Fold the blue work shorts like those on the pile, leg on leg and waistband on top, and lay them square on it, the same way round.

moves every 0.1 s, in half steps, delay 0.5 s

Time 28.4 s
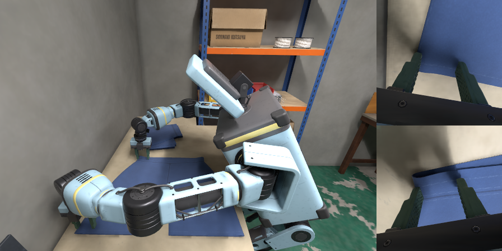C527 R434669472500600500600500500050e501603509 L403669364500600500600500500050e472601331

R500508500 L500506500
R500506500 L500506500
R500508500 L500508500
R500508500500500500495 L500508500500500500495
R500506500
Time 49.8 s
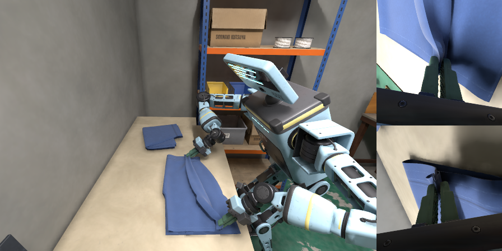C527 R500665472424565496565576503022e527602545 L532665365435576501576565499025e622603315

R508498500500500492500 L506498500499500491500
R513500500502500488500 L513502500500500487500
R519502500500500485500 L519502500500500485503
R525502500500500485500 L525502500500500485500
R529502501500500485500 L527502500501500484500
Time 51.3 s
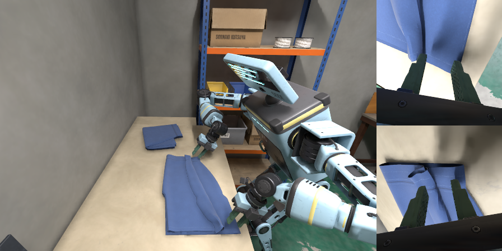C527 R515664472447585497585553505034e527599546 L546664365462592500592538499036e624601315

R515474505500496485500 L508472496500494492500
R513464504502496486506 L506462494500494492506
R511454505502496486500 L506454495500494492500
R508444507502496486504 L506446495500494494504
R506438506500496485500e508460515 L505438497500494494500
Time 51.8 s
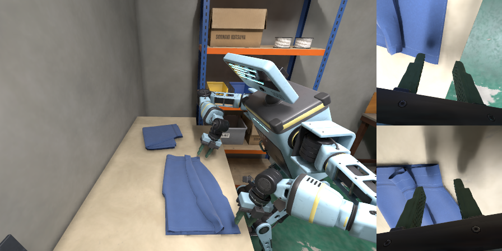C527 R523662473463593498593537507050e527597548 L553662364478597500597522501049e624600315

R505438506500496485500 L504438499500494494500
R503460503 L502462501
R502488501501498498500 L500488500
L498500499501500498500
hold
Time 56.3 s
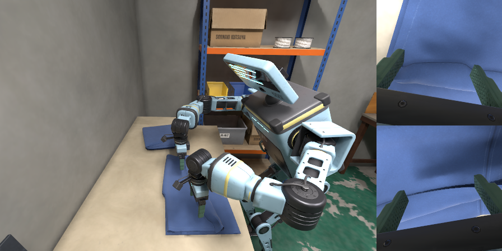C527 R490659447501600500486500599100e524600516 L509659380500600500473500596099e571600333

R500516500500498500500 L500516500500496500500
R499510502500498500500
hold
R500500500 L500500500
hold
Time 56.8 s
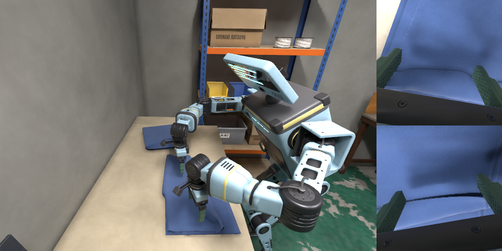C527 R490664446501600500482500598104e524603514 L508663380500600500468500595103e570602334

L500502500
R500506500 L500508500
R500514500 L500514500
R500518500 L500518500
R500516500 L500518500
R500514500 L500516500
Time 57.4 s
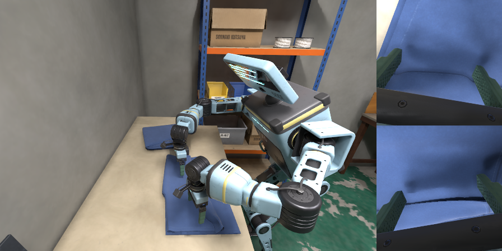C527 R490665446501600500481500598104e524603515 L508665380500600500467500594103e570603334

R500510500 L500510500
R500506500 L500506500
hold
R500502500 L500502500
L500502500
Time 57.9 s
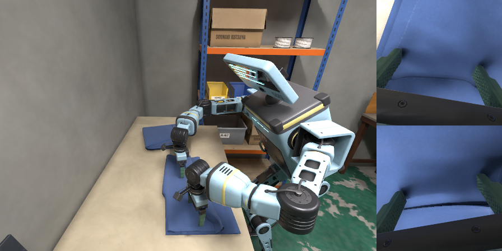C527 R490669447501600500481500598104e524606514 L508670380500600500467500594103e570605334

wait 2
R502498501 L502500501
R504496501 L504498501
R508498502 L510496503
R514498502 L513498504
R518500503 L517500505
R519500506 L520500504
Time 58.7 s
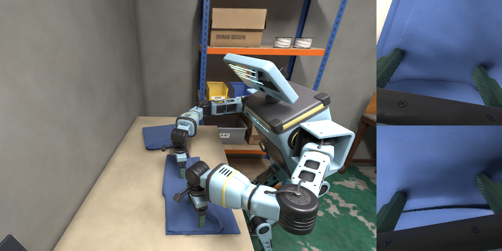C527 R490670446501600500481500598104e524606514 L509671380500600500467500594103e570605334

R521500507 L521500507
R522500505 L521500507
R522500505 L523500507
R523500507 L523500505
R525498508 L525500508
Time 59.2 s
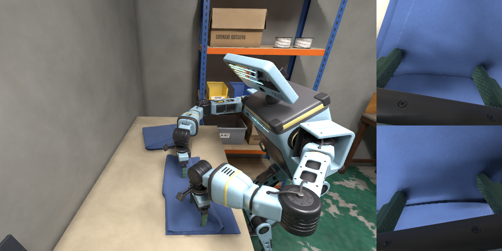C527 R493670447500600500481500598104e524606517 L512670381500600500467500594103e572605333

R527498506 L525498508
R525496506 L525496508
R525494508500500500500 L527494508
R525492508 L527492508
R527492506 L525492508
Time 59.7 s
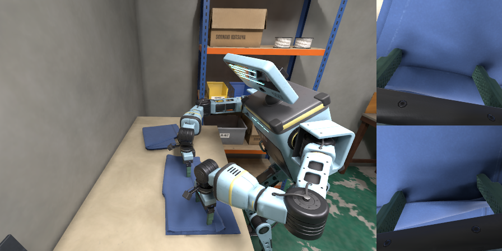C527 R500670449501600500481500598104e524606521 L518670382500600500467500594103e575605331

R525494506e499490510 L525494508
R523496505 L525496506
R523496507 L523496505
R519496506 L517496505
R510498503 L510498503
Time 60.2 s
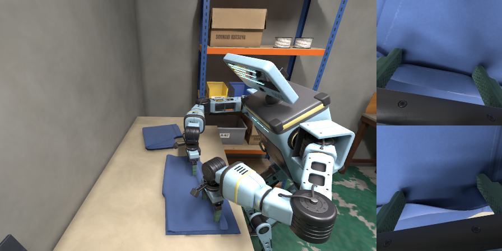C527 R507668451500600500481500598104e524606525 L525668385500600500467500594103e578605328

L504500501
hold
hold
hold
R508506502 L506506502
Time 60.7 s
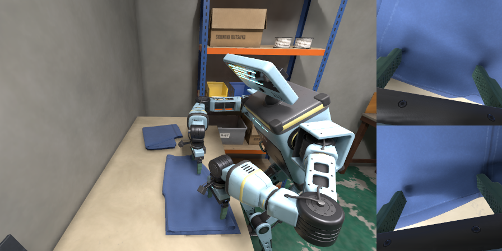C527 R513667452500600500481500598104e524604528 L531667386500600500467500594103e580605327

R514512502 L511510504e503498499
R516512503 L515510505e503496499
R518508503 L515508505
R519504506 L517506505
R519502506 L519502506
R519502506 L522500505
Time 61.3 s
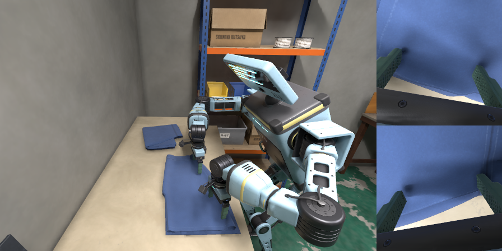C527 R514668453501600500481500598104e524605528 L532668387500600500467500594103e580605327

R521500507 L523500505
R522500505 L521500507
R522500505 L521500507
R521500507 L521502507
R523500507 L521502507
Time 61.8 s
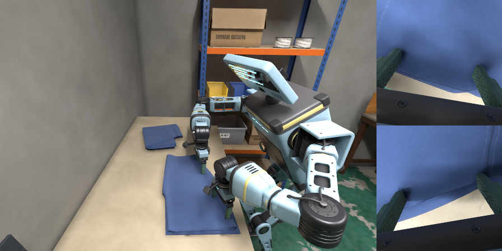C527 R519669454501600500481500598104e524606530 L538669388500600500467500594103e582605326

R523500505501500503500 L523498507
R522498505 L523496505
R520494504500500500500 L521494507
R515492505e500490506 L515494505498500499500
R510496503 L510496503
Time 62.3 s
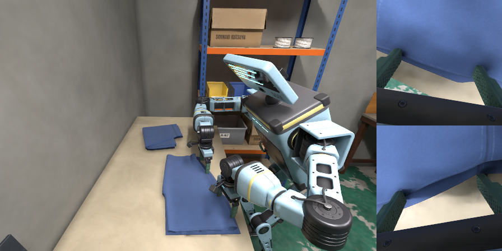C527 R525669455501600500481500598104e524606532 L543670390500600500467500594103e583605325

hold
hold
R500500500
E499499
E485496
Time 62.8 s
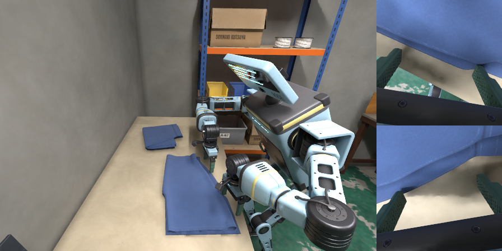C527 R530668457500600500481500598104e524605533 L548668391500600499467501594103e585605324

E459490
E427482
E396474
E371468
E355464
E350462
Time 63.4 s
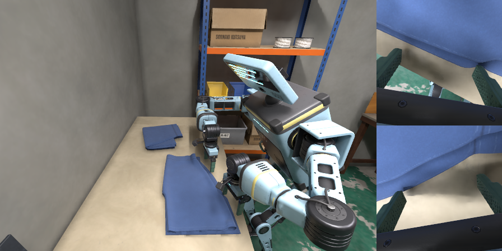C527 R530668457500600500481500598104e524605533 L548668391500600499467501594103e584605324

E357464
E375468
E402475
E436484
hold
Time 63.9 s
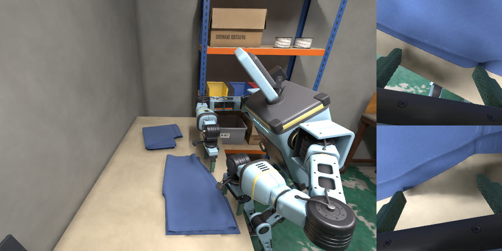C527 R530668457500600500481500598104e524605533 L548668391500600499467501594103e584605324

hold
hold
hold
hold
hold
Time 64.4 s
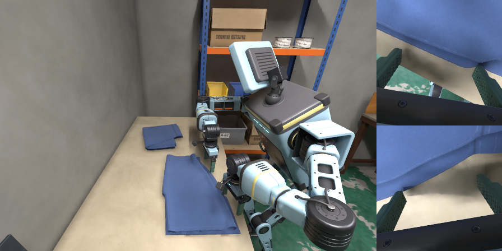C527 R530668457500600500481500598104e524605533 L548668391500600499467501594103e584605324

R500498500 L500498500
R500488500 L500488500
R500478500500500500496 L497478500500500500496
R497472500 L497472500
R494468501500500500495 L498468503500500500492
R494466501 L499468504
R493470500500500500496 L498470506500500500496
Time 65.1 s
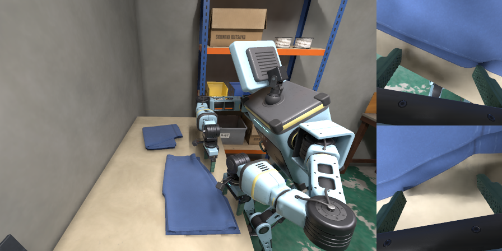C527 R530667457500600500481500598104e524604533 L548667391500600499467501594103e585605324

R490474500500502503500 L495474507500504503500
R486480500499506504495 L493480513499508504496e488484506
R480484498500510507500 L492484519500514507500
R471488496500514510496 L487486528500520510495
R460488494500516510500 L485488538500522510500
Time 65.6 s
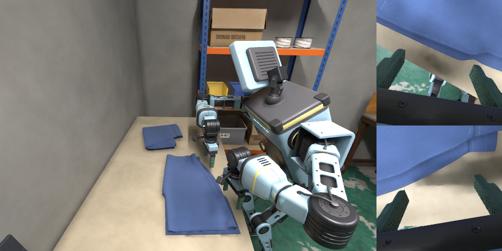C527 R529660457500600500481500598091e524600533 L548660392500600499467501594091e584601325

R450490494500516510495e500482490 L484488547500522510496
R441490493499516512500 L481490558499522512500
R435490491499516512496 L480490567499522512495
R430492487499516512500 L479492571500520510500e441492551
R426494487500514510496 L478494575500518510496e442490554
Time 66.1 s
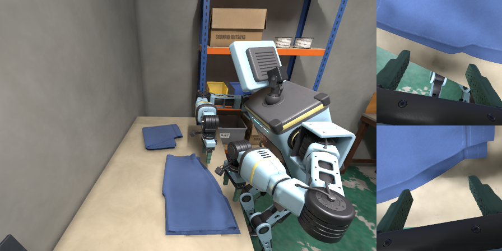C527 R522655456493600501491499600082e524597532 L545655399493600500481499598082e578599328

R425496488500514510500 L478494575500518510500e443492563
R428496488499512509495 L478494575500518510496
R431498490499510509500 L479496574500516507500
R434498490499510509495 L482498570500514507495
R441500490500510507500 L483500562500514507500
